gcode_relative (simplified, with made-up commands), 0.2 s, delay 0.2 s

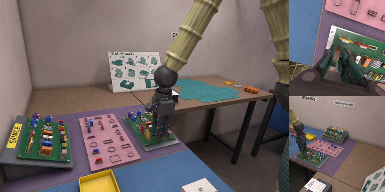R 559 -257 51, 1 0 -100, 42 -91 1, 20. Base. Camera 650 370 448, -3 -93 -37, -100 1 6

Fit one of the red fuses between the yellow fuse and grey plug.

G91 G1 X16.9 Y11.9 Z12.6
